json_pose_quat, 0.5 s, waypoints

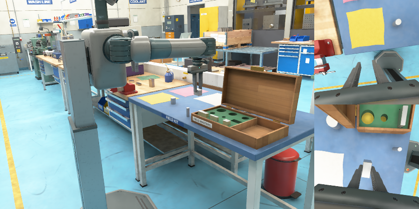R 650 39 135, 1 0 -100, -100 -4 -1, 30. L 360 439 247, 0 0 -100, 15 -99 0, 41. Base. Camera -264 -1387 566, 38 88 -30, 91 -41 -5
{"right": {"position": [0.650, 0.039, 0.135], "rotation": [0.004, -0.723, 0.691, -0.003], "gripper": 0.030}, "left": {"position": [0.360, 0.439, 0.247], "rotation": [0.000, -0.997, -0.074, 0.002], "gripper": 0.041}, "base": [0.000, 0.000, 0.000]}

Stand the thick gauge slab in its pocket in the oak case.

{"right": {"position": [0.609, -0.083, 0.140], "rotation": [0.002, -0.739, 0.674, -0.003], "gripper": 0.019}, "left": {"position": [0.360, 0.440, 0.248]}}
